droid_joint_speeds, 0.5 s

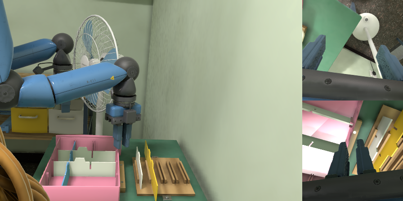R joints -4 3 101 0 -104 86, 450 -189 92, 0 0 -100, 99 13 0, 18. L joints -20 -11 122 0 -111 20, 341 120 129, 0 0 -100, 0 100 0, 94. Torso joints 714. Base. Camera 110 -971 457, 47 85 -26, 88 -46 8

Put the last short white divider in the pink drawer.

[0.16, 0.22, -0.29, 0.00, 0.08, 0.74, 0.81, 0.00, 0.00, 0.00, 0.00, 0.00, 0.00, 0.00, 0.000, 0.000, 0.000, 0.000]
